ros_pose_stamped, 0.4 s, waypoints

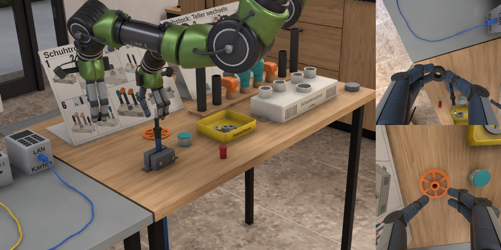R 619 -253 72, -5 2 -100, -87 49 5, 35, tips 0 -27 145, 12 26 146, -12 26 146. L 637 69 206, -5 7 -100, 60 -80 -9, 18, tips 0 19 144, 12 -16 146, -12 -16 146. Base. Camera 90 1125 685, 27 -87 -41, -96 -27 -5
right_pose: {position: {x: 0.6190, y: -0.2534, z: 0.0722}, orientation: {x: 0.503, y: -0.864, z: -0.022, w: 0.013}}
right_gripper: {position: 0.0355}
right_thumb: {thumb_x: 0.0000, thumb_y: -0.0270, thumb_z: 0.1455}
right_index: {index_x: 0.0115, index_y: 0.0257, index_z: 0.1464}
right_middle: {middle_x: -0.0115, middle_y: 0.0255, middle_z: 0.1463}
left_pose: {position: {x: 0.6372, y: 0.0694, z: 0.2064}, orientation: {x: -0.948, y: -0.316, z: 0.013, w: 0.042}}
left_gripper: {position: 0.0184}
left_thumb: {thumb_x: 0.0000, thumb_y: 0.0194, thumb_z: 0.1442}
left_index: {index_x: 0.0115, index_y: -0.0158, index_z: 0.1455}
left_middle: {middle_x: -0.0115, middle_y: -0.0164, middle_z: 0.1461}
base: {forward: 0.0000, left: 0.0000, turn_left: 0.000}

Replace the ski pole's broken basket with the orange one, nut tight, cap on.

right_pose: {position: {x: 0.6217, y: -0.2647, z: 0.0200}, orientation: {x: 0.499, y: -0.866, z: -0.022, w: 0.014}}
right_gripper: {position: 0.0358}
right_thumb: {thumb_x: 0.0000, thumb_y: -0.0271, thumb_z: 0.1455}
right_index: {index_x: 0.0115, index_y: 0.0264, index_z: 0.1465}
right_middle: {middle_x: -0.0115, middle_y: 0.0256, middle_z: 0.1463}
left_pose: {position: {x: 0.6373, y: 0.0694, z: 0.2064}, orientation: {x: -0.948, y: -0.316, z: 0.013, w: 0.042}}
left_gripper: {position: 0.0030}
left_thumb: {thumb_x: 0.0000, thumb_y: -0.0030, thumb_z: 0.1348}
left_index: {index_x: 0.0115, index_y: 0.0025, index_z: 0.1375}
left_middle: {middle_x: -0.0115, middle_y: 0.0072, middle_z: 0.1352}
base: {forward: -0.0001, left: -0.0001, turn_left: 0.000}
